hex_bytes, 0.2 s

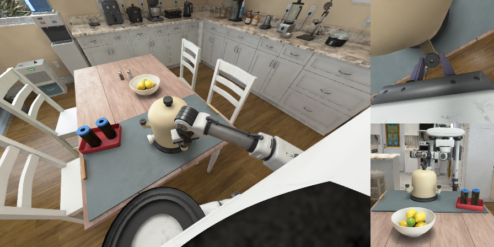R -4 508 320, -4 98 21, 97 -1 24, 38. Base. Head -27 49. Camera 655, 0 75 66, 100 0 0

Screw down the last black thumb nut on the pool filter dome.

8038027F67FD800807BA3800800800800800
